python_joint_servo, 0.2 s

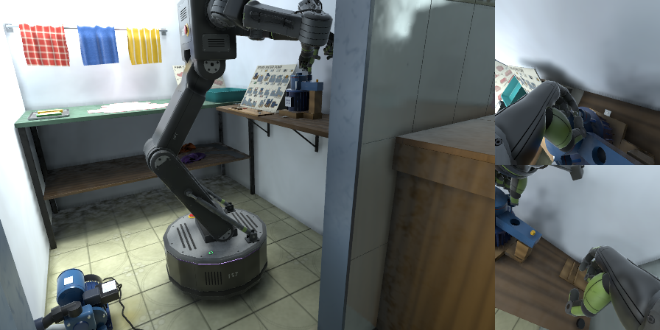R joints 63 50 -54 123 52 -89 52, 473 -185 1036, 1 0 -100, 99 14 0, 23, tips 17 21 106, 17 73 107, 6 44 74, -10 40 66, -21 39 60. L joints 87 9 -95 70 57 -103 119, 580 83 967, 0 1 -100, -51 -86 -1, 2, tips 18 -34 105, 18 -58 107, 6 -43 70, -10 -40 62, -21 -39 57. Torso joints 457. Base. Camera -329 -1296 1027, 35 88 -32, 93 -38 -3
right.servo_j([1.098, 0.879, -0.939, 2.146, 0.907, -1.561, 0.910])
right.gripper.move(0.023)
right.move_thumb(0.017, 0.021, 0.106)
right.move_index(0.017, 0.073, 0.107)
right.move_middle(0.006, 0.044, 0.074)
right.move_ring(-0.010, 0.040, 0.066)
right.move_little(-0.021, 0.039, 0.060)
left.servo_j([1.517, 0.152, -1.666, 1.229, 0.995, -1.798, 2.082])
left.gripper.move(0.002)
left.move_thumb(0.018, -0.034, 0.105)
left.move_index(0.018, -0.058, 0.107)
left.move_middle(0.006, -0.043, 0.070)
left.move_ring(-0.010, -0.040, 0.062)
left.move_little(-0.021, -0.039, 0.057)
torso.move(0.457)
base.move(0.000, 0.000, 0.000)

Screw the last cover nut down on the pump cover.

right.servo_j([1.096, 0.880, -0.940, 2.144, 0.905, -1.559, 0.910])
right.gripper.move(0.024)
right.move_thumb(0.017, 0.020, 0.106)
right.move_index(0.017, 0.074, 0.108)
left.servo_j([1.548, 0.331, -1.709, 1.489, 0.916, -1.524, 1.745])
left.gripper.move(0.000)
left.move_thumb(0.019, -0.042, 0.102)
left.move_index(0.019, -0.054, 0.104)
left.move_middle(0.006, -0.043, 0.068)
left.move_ring(-0.010, -0.040, 0.059)
left.move_little(-0.021, -0.040, 0.055)
torso.move(0.458)
